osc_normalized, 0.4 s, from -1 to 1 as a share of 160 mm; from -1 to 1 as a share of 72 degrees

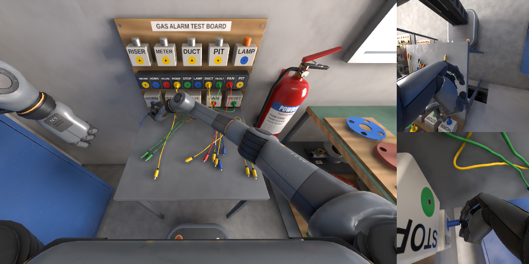R 670 246 834, 57 82 0, -43 29 -85, 0, tips 15 39 108, 24 52 109, 6 45 64, -13 42 58. L 408 372 954, 62 30 -72, 44 63 64, 6, tips 17 -30 107, 25 -63 109, 6 -44 75, -13 -40 67. Base. Head 0 50. Camera 128 1 1281, 65 0 -76, 0 -100 0

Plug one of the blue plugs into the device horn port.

[0.000, 0.000, 0.000, 0.000, 0.000, 0.000, 1.00, 0.000, 0.000, 0.000, 0.000, 0.000, 0.000, 0.000, 0.000, 0.000, 0.000, 0.000, 0.000, 0.000, 0.000, 0.000, 0.000, 0.000, 0.000, 0.86, 0.000, 0.000, 0.000, 0.000, 0.000, 0.000, 0.000, 0.000, 0.000, 0.000, 0.000, 0.000, 0.000, 0.000, 0.000, 0.000, 0.000]
